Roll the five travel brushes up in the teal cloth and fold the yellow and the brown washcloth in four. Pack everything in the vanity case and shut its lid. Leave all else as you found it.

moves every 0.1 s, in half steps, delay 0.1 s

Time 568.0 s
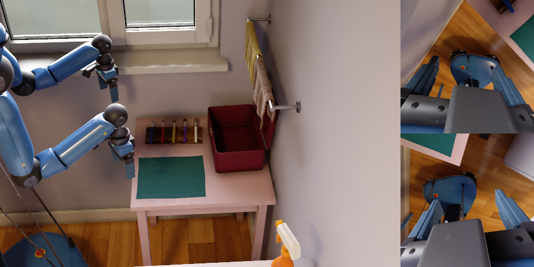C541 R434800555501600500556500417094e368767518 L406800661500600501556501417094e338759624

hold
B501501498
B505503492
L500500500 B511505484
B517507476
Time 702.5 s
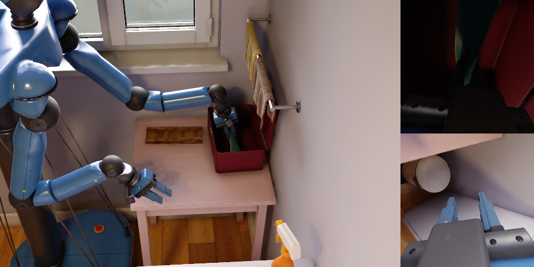C541 R470827546573568504568427505039e351810533 L532844647529596503595471507014e436793645

hold
hold
hold
hold
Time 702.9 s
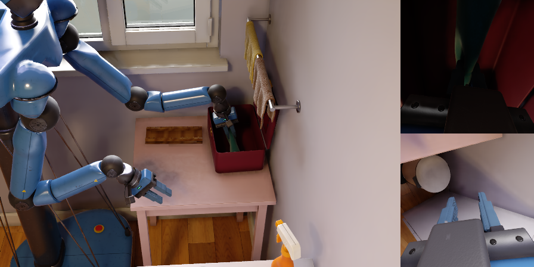C541 R470827546573568504568427505039e351810533 L532844647529596503595471507014e435794645

hold
hold
hold
L498500499499500502500
L494502500500502506500
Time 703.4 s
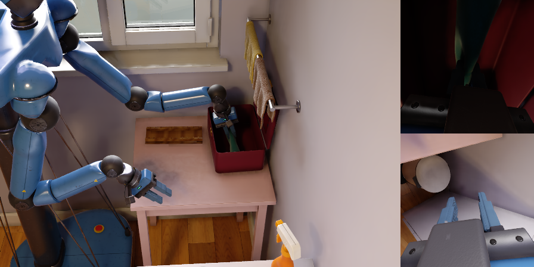C541 R470827546573568504568427505039e351810533 L532844647529596503595471507014e435794645

L491504498500502506500
L491506498500500508500
L489508499498500509500
L487506499498500509500
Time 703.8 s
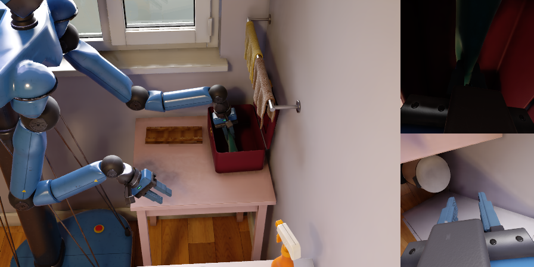C541 R470827546573568504568427505039e351810533 L531845647524597503597476507014e437793645

L487506499500500508500
L489506499500500508500
L489506497498500509500
L489506499498500509500
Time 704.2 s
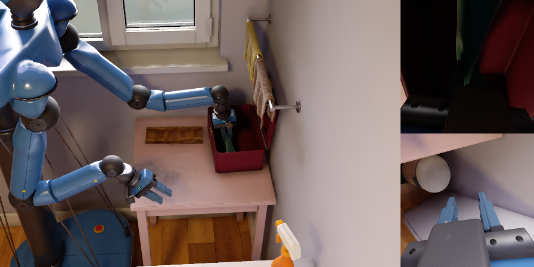C541 R470827546573568504568427505039e351810533 L528847647518598502598482507014e438792645

L489506499498500509500
L489506499500500508500
L489506499500500508500
L489506499498500509500
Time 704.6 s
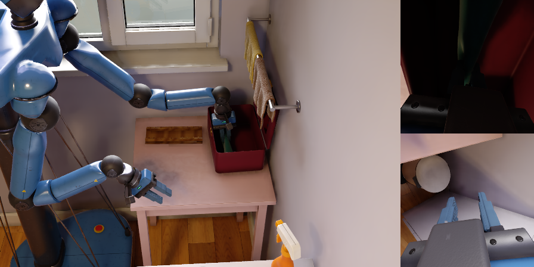C541 R470827546573568504568427505039e351810533 L526849647511599501599489507014e439790645

L489506499498500509500
L489506499500500506500
L489506499500500506500
L489506499500500506500
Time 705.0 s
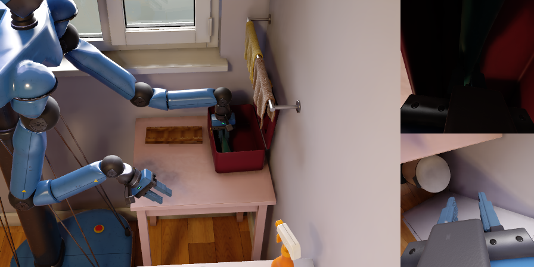C541 R470827546573568504568427505039e351810533 L524850646505600501600495507014e441789646

L489506499500500506500
L489506499500500506500
L491504498499500504500
hold
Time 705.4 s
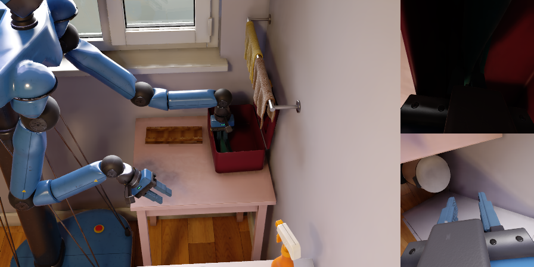C541 R470827546573568504568427505039e351810533 L521852646500600500600500507014e441788646

hold
hold
hold
L500500500500500500513
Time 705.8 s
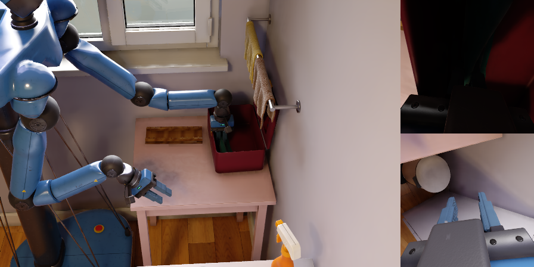C541 R470827546573568504568427505039e351810533 L521852646500600500600500507014e441788646

hold
hold
hold
hold
